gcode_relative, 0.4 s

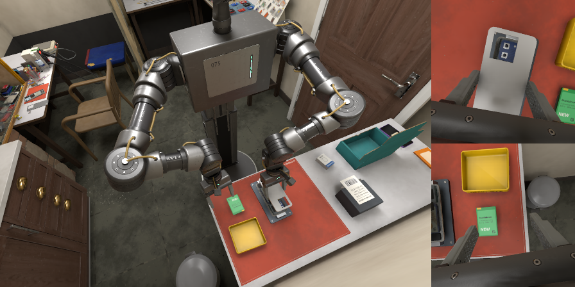R 458 -196 142, 37 5 -93, 14 -99 0, 85. L 492 39 83, 32 0 -95, 1 -100 0, 75. Base. Camera 744 -252 940, -57 13 -81, 35 93 -9

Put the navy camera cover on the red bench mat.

T1 G91 G1 X12.4 Y30.6 Z-6.3 A0.1 B0.3 C-0.7 S53.7
T2 G91 G1 X-9.5 Y90.0 Z8.9 A0.0 B0.0 C0.0 S64.0
